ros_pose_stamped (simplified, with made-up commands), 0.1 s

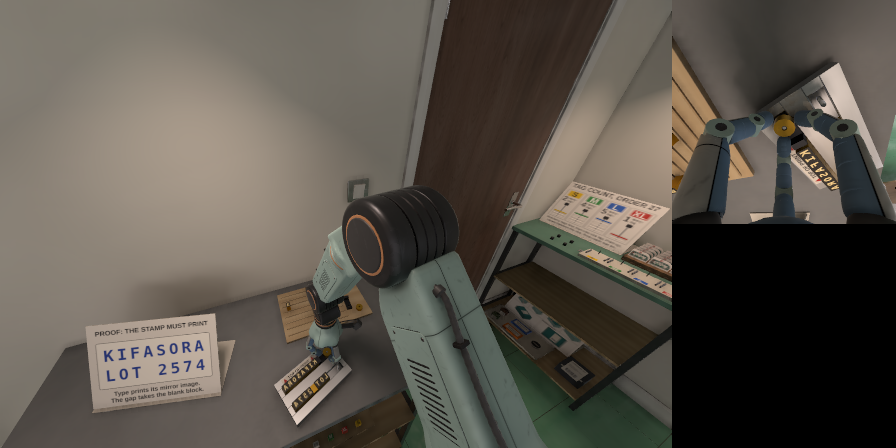R 420 68 37, -1 0 -100, -71 70 1, 29, tips 0 -23 146, 20 11 147, -19 11 146. Base. Camera 54 178 726, 80 -31 -52, -36 -93 0
pose: {position: {x: 0.4197, y: 0.0676, z: 0.0368}, orientation: {x: 0.387, y: -0.922, z: -0.003, w: 0.002}}
gripper: {position: 0.0290}
thumb: {thumb_x: 0.0000, thumb_y: -0.0226, thumb_z: 0.1463}
index: {index_x: 0.0197, index_y: 0.0108, index_z: 0.1470}
middle: {middle_x: -0.0195, middle_y: 0.0112, middle_z: 0.1464}
base: {forward: 0.0000, left: 0.0000, turn_left: 0.000}

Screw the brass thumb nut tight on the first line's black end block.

pose: {position: {x: 0.4197, y: 0.0674, z: 0.0370}, orientation: {x: 0.385, y: -0.923, z: -0.003, w: 0.001}}
gripper: {position: 0.0225}
thumb: {thumb_x: 0.0000, thumb_y: -0.0186, thumb_z: 0.1463}
index: {index_x: 0.0147, index_y: 0.0078, index_z: 0.1460}
middle: {middle_x: -0.0155, middle_y: 0.0092, middle_z: 0.1464}
base: {forward: -0.0001, left: 0.0000, turn_left: 0.000}
